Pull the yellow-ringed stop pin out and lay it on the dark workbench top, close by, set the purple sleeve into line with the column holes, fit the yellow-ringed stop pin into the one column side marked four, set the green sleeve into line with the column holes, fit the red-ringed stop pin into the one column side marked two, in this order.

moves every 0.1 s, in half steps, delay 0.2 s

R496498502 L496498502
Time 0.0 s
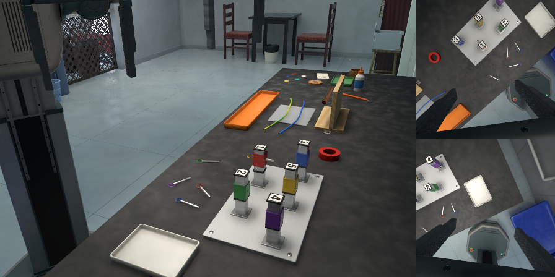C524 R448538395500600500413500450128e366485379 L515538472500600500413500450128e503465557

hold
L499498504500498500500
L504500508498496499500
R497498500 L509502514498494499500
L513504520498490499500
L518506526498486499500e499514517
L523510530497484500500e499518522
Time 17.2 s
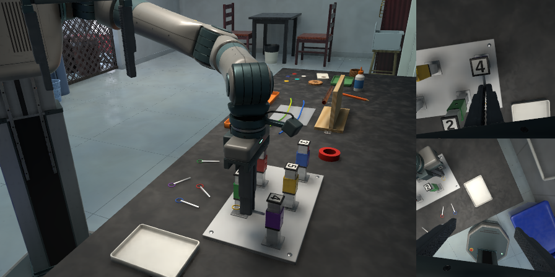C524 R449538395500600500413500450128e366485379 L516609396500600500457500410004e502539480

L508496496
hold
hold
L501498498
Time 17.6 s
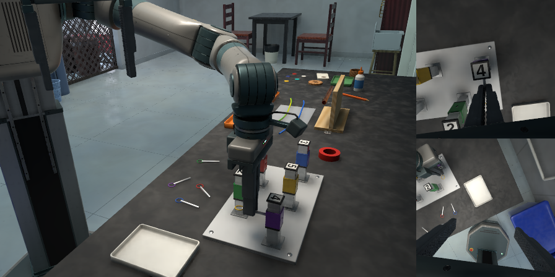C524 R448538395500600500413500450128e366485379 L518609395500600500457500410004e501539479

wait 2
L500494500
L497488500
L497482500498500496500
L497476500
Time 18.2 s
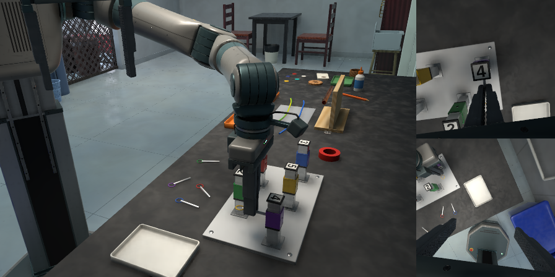C524 R448538395500600500413500450128e366485380 L518609395500600501457501410004e501539479

hold
L498484499
L501492498
L502496497
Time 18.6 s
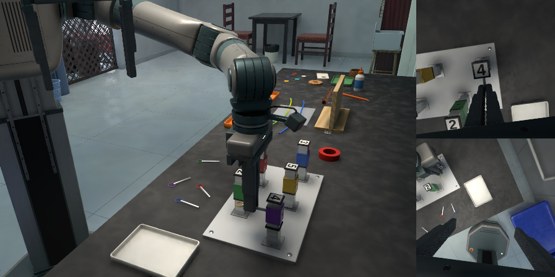C524 R449538395500600500413500450128e366485380 L518606395502600500457501410004e502538480

L506498495
L509498494
L510498493
L505498496
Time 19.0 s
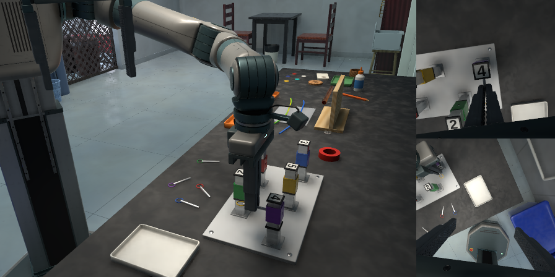C524 R448538395500600500413500450128e366485379 L519606395501600500458501409004e502538479

hold
hold
L504498498
L509498494
L516498492
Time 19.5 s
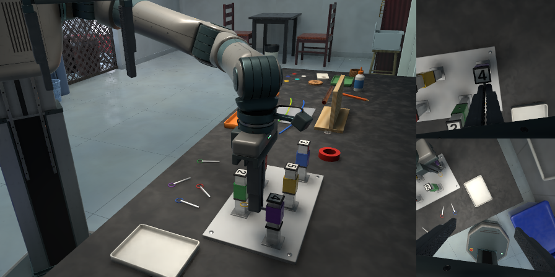C524 R449538395500600500413500450128e366485380 L520606394502600500458501409004e501537478

L517498491
hold
hold
hold
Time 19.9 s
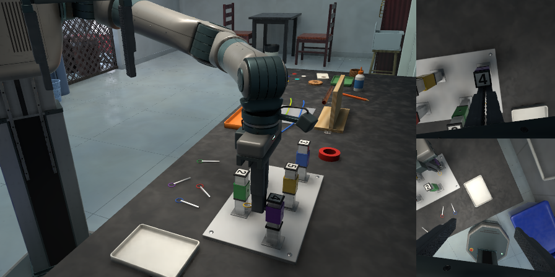C524 R448538395500600500413500450128e366485379 L522606394501600500457501410004e501537476

hold
hold
hold
L502498497497500498524
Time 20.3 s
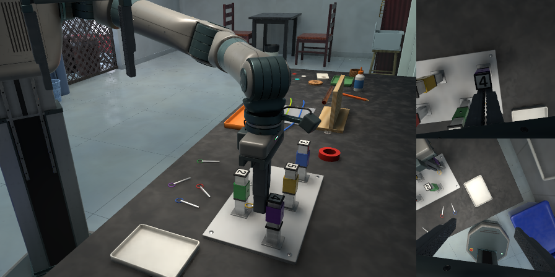C524 R448538395500600500413500450128e366485380 L523606393500600501457501410004e500536475

hold
hold
hold
L492498501
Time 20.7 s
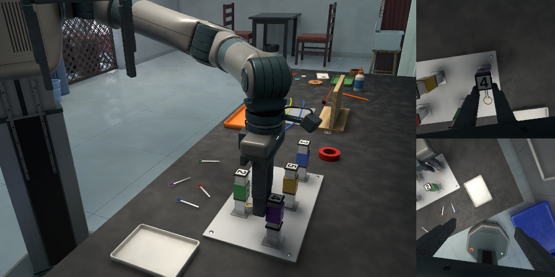C524 R449538395500600500413500450128e366485380 L523606393501600500457500410028e500536476

L480498507
L459500517500500500500
L443502529
L439502531e510514530
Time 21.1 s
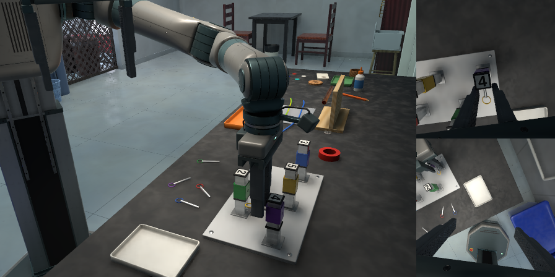C524 R449538395500600500413500450128e366485380 L522606393501600499457500410028e501537476

L445502529e509510522
L460500520
hold
hold
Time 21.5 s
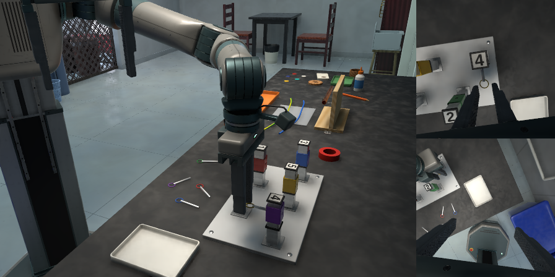C524 R448538395500600500413500450128e366485379 L513607398501600500457500410028e503539482

hold
L496498502502500501472
hold
hold
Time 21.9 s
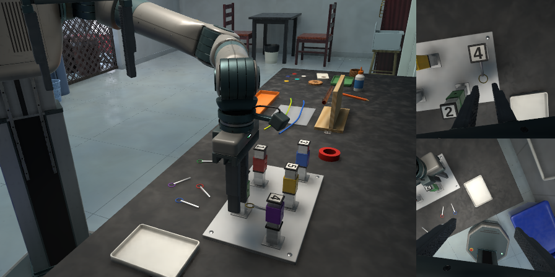C524 R449538395500600500413500450128e366485379 L511607398501600500457500410027e503539484

hold
L505498496
L519498492
L531498486
L535496484
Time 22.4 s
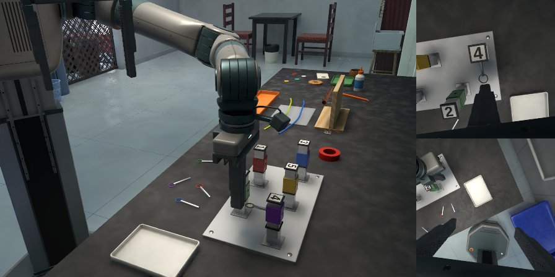C524 R449538395500600500413500450128e366485380 L511607398500600500457501410000e503539483

L539496482
L539498482
L528498486
hold
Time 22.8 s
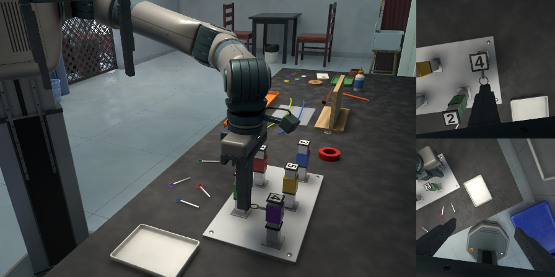C524 R448538396500600500413500450128e366485380 L515607396499600501457501410000e502538480

hold
L506494499
L506496499
hold
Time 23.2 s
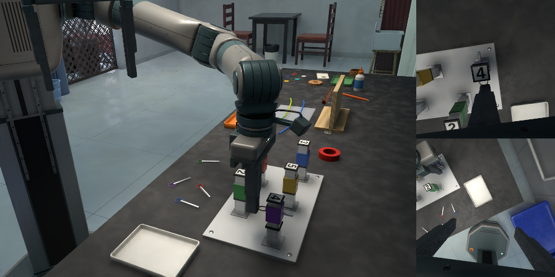C524 R449538395500600500413500450128e366485380 L518607395499600501457501410000e501538478

L502496501
L486492509
L461488521
L425484536
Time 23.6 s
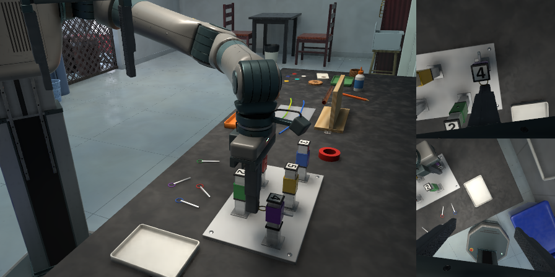C524 R448538395500600500413500450128e366485380 L518607395500600501457501410000e501538478

L398480548
L388482561e519512555
L392486569500504500510
L416494574500516503507
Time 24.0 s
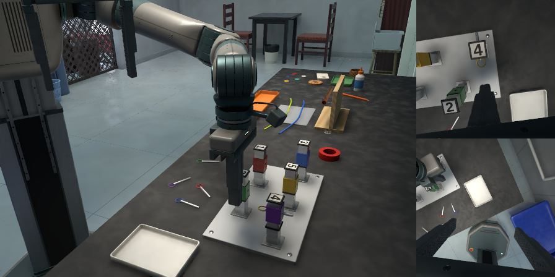C524 R449538395500600500413500450128e366485379 L508605400501600500457500410000e504540484

L442504576500528503500
L467510583500538503506
L480514588502546501511
L487516593502548501500
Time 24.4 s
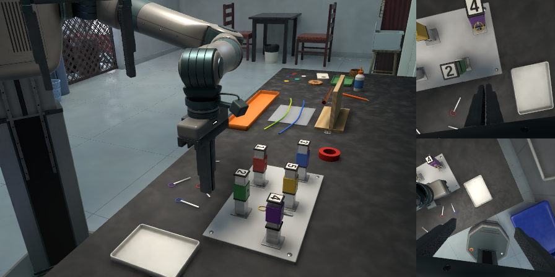C524 R448538395500600500413500450128e366485379 L495605411501600499449500414004e507541495

L490518596502550501516
L490520596502550501500
L491520594502550501520
L491520584502546501500
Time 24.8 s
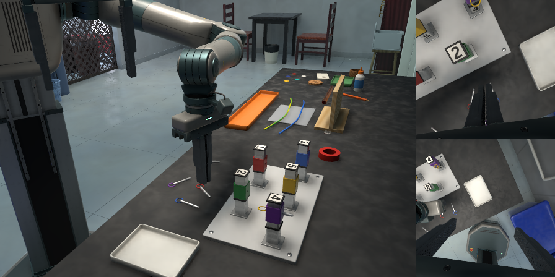C524 R449538395500600500413500450128e366485379 L493608426501600499428500430012e510541508

L492522570502540501500
L493534552500528500500
L495548536500518500500
L496558522
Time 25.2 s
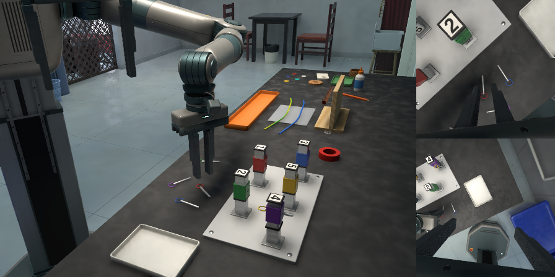C524 R449538395500600500413500450128e366485379 L492612439500600500413500450024e512540521

L497556510e494516501
L498540503
hold
hold
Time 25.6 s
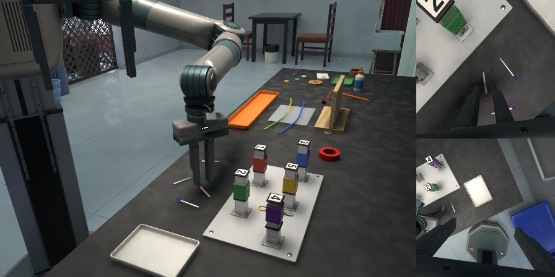C524 R449538395500600500413500450128e366485379 L492621442500600500411500455024e511542525

hold
hold
L498506503500500500493
L498516503
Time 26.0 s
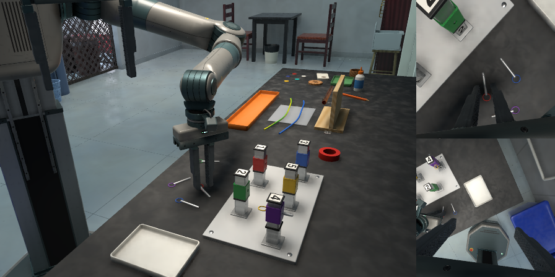C524 R449538395500600500413500450128e366485379 L492622442500600500411500455024e511542525

L498522503
L498522503
hold
hold
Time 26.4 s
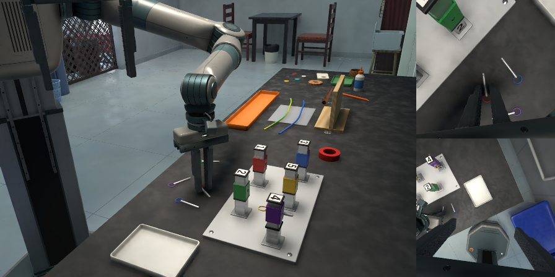C524 R449538395500600500413500450128e366485379 L492625443500600500411500455017e511543525

hold
L497498500501498498500
L497498500501498498483
hold
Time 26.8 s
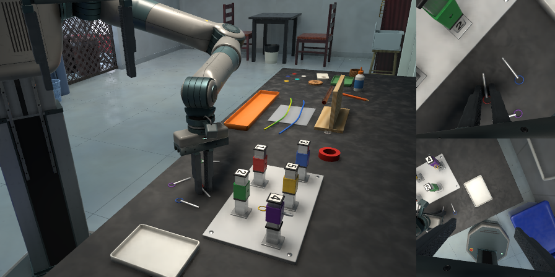C524 R449538395500600500413500450128e366485379 L492626443500600500411500455017e511544525

L497498500500500500500
hold
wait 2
L498474499
L500454497
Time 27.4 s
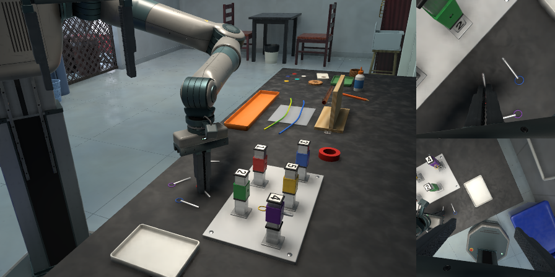C524 R449538395500600500413500450128e366485379 L492627443500600500411500455004e510544524

L501444488500492500500
L503450482500482500500
L503460472500470500500
L507466465500460500500
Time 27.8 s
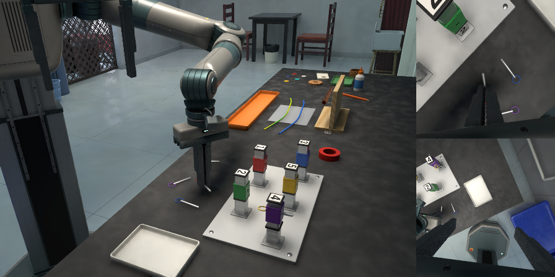C524 R449538395500600500413500450128e366485379 L493621442500600500412500453004e511542524

L510470457500454500500
L510470454500452500500
L509470452501450498500
L509470452500450497500
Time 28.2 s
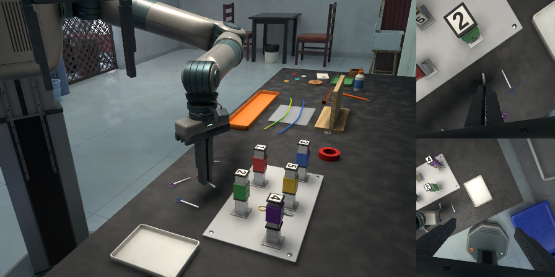C524 R449538395500600500413500450128e366485379 L494615436500600500424500435004e511542520

L511472453500450497500
L511474456498454499500
L515478461498464499500
L519482469500474500500
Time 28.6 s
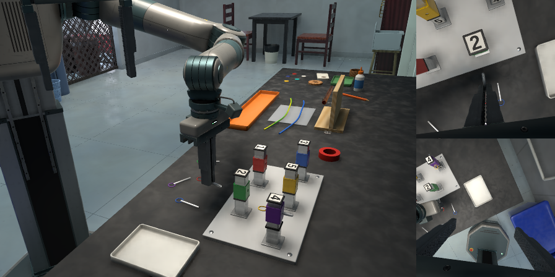C524 R449538395500600500413500450128e366485379 L496611428500600501445501417004e510542513

L524490475e498492473
L526492482
L520496487498498499500
hold
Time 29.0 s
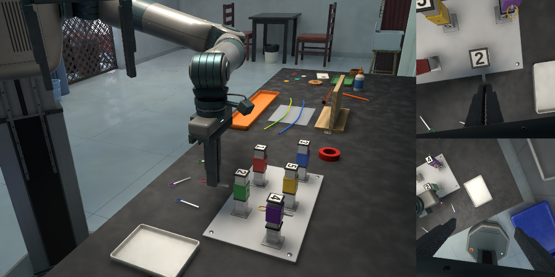C524 R449538395500600500413500450128e366485379 L500609423500600501457501410004e510542508

hold
hold
hold
L501496498
L505496496
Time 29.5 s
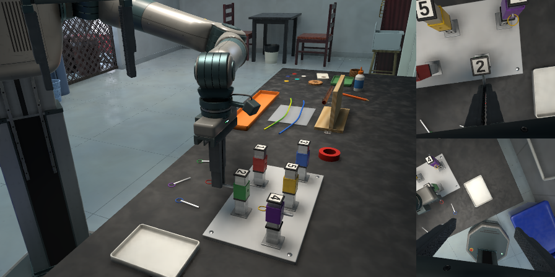C524 R449538395500600500413500450128e366485379 L502609422500600500457500410004e510541507

L506496495
L508498493
L505498496500500500500
hold
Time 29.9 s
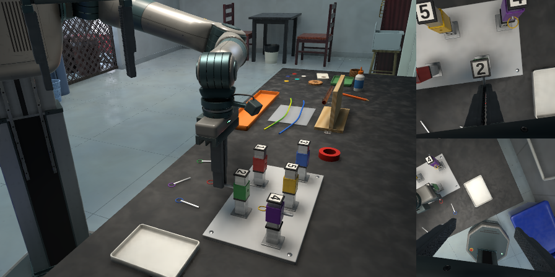C524 R449538395500600500413500450128e366485379 L503609421500600500457500410004e510541506

hold
hold
L497492500
L497488500
L496480502
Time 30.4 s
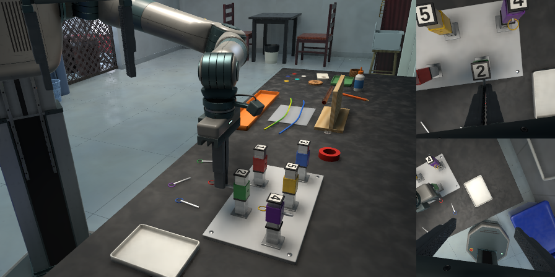C524 R448538395500600500413500450128e366485379 L503609421500600500457500410004e510541506

L496478502500500497500
L496482502
L497488500
L500494500
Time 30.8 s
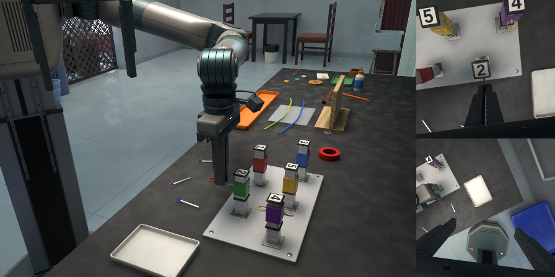C524 R449538395500600500413500450128e366485379 L503607421501600500457500410004e510540506

L502496497
L509496494498500499500
L512496494
L509496494
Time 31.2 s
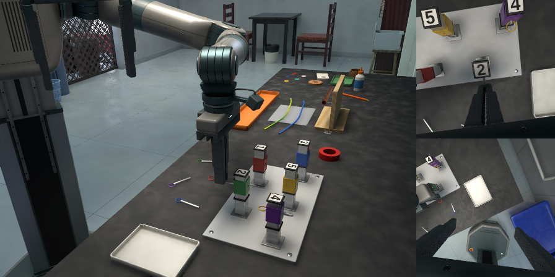C524 R448538395500600500413500450128e366485379 L504606421501600500457501410004e510540506

hold
hold
hold
L505496496
L512496494
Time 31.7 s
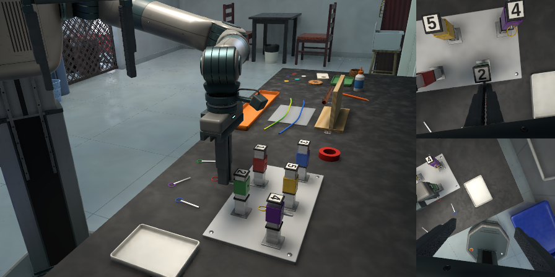C524 R449538395500600500413500450128e366485379 L505606420501600500457500410004e510540505

L517496491
L517496491
L512498494
hold
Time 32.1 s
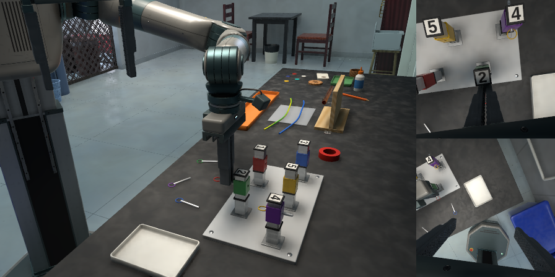C524 R449538395500600500413500450128e366485379 L507606419501600500457500410004e510540505

hold
hold
L500498500500500500524
hold
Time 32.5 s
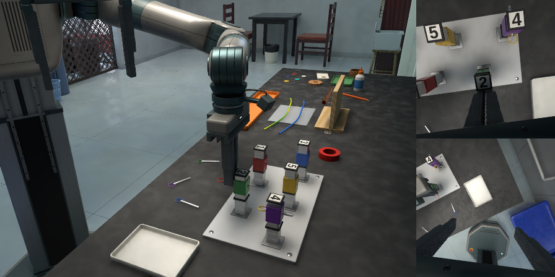C524 R448538395500600500413500450128e366485379 L509606419501600500457500410004e510539504

hold
hold
L497498498
L485498503
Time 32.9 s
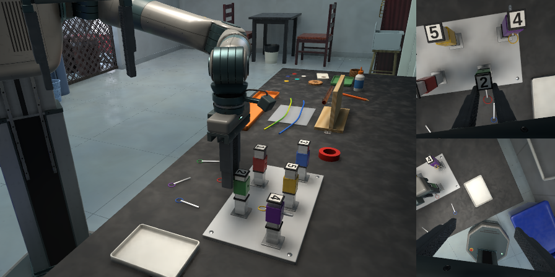C524 R448538395500600500413500450128e366485379 L509606419501600500457500410028e510539504

L469500511
L450504522
L441504531500500500500
L443504529
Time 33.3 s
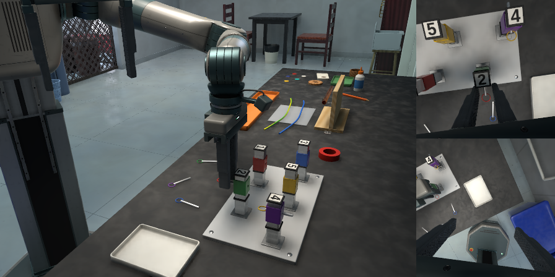C524 R449538395500600500413500450128e366485379 L506606419501600500457500410028e510540504

L453502522500500503500
L469502514
hold
hold
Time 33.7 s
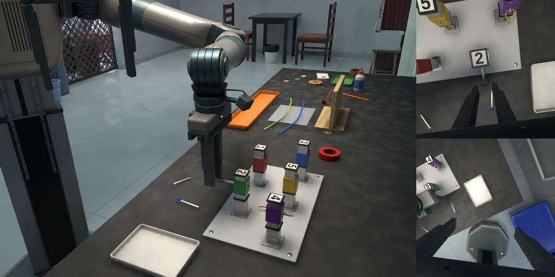C524 R448538395500600500413500450128e366485379 L498607423501600500457500410028e510541508

L496496502500500500472
L497496500
hold
hold
